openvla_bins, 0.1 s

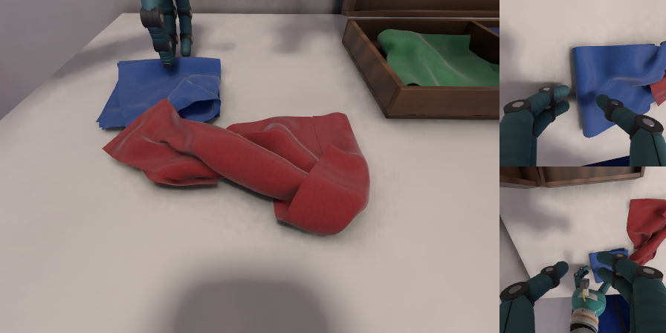R 55 -292 223, -17 64 75, -5 75 -66, 37, tips 0 -28 145, 12 26 146, -12 27 146. L -108 -163 336, -1 81 59, -2 59 -81, 34, tips 0 26 146, 12 -25 146, -12 -25 147. Base. Head 0 48. Camera 173, 0 -66 -75

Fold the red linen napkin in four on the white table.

128 128 128 128 128 128 75 128 128 128 128 128 128 128 128 128 128 128 128 128 128 128 70 128 128 128 128 128 128 128 128 128 128 128 128 128 128
